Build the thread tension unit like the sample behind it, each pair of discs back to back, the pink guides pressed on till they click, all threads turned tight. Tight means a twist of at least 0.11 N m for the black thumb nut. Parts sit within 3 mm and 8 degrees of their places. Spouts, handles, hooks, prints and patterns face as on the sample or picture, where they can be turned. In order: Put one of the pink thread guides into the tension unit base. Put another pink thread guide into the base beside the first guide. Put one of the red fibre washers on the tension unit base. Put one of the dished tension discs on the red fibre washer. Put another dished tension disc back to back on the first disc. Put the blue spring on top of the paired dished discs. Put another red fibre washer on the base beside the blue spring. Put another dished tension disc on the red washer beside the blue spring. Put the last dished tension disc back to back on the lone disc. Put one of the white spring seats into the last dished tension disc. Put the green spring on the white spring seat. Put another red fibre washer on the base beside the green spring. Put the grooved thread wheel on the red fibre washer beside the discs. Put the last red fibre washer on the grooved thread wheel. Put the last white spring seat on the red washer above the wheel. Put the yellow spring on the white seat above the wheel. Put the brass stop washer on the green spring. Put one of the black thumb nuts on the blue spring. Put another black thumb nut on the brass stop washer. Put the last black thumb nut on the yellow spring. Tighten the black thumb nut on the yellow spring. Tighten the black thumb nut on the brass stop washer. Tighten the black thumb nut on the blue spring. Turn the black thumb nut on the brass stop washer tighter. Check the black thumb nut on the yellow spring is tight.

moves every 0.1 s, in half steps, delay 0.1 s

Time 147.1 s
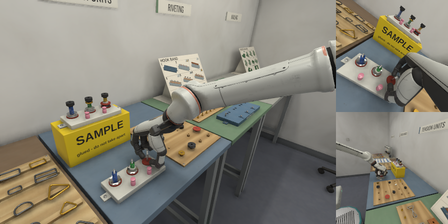C525 R485607373498600495425502566017t524539655i525591657m509564589r486560580l469560573e594505304

Rt499494500i499508500m500498506r500500504l501497503
Rt499496500m500497510r500498505l500498504
Rm500498512r500496506l501497508
Rm500500509r500498508l500499504
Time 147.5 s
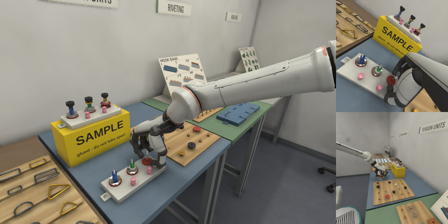C525 R485607373498600495425502566024t524534655i524598657m509561598r486558585l469557577e594505304

Rm499500506
Rm499500504r500501505l501500502
Rr500500503l501500502
R503488500t500501499r500500503l501500502
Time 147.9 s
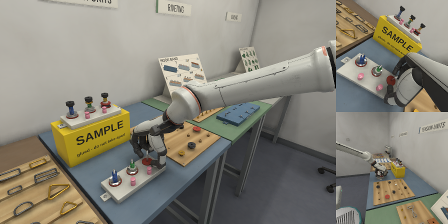C525 R485607373498600495425502566025t523534655i524599657m508562605r486557591l469556580e594505304

R503472500l500500503
R501450501
R504436501
R519438512l501499501
